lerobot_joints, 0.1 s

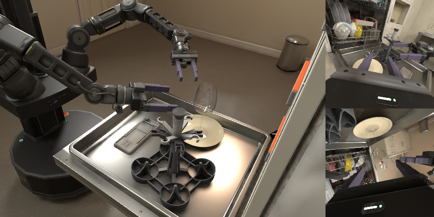R joints -2 40 8 94 -67 -31 -152, 729 43 191, 68 71 -18, -72 70 0, 110. L joints 56 48 60 83 20 36 -92, 715 203 199, 63 -73 -26, -76 -65 0, 50. Torso joints 311. Camera 1095 -576 688, -43 67 -60, 83 56 4
{"right_j1.pos": -1.6, "right_j2.pos": 40.2, "right_j3.pos": 7.5, "right_j4.pos": 94.0, "right_j5.pos": -66.9, "right_j6.pos": -31.1, "right_j7.pos": -151.8, "right_grip.pos": 100, "left_j1.pos": 56.2, "left_j2.pos": 48.0, "left_j3.pos": 59.9, "left_j4.pos": 82.9, "left_j5.pos": 20.1, "left_j6.pos": 35.6, "left_j7.pos": -91.7, "left_grip.pos": 45, "t1.pos": 311.0}

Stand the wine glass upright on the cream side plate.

{"done": true}
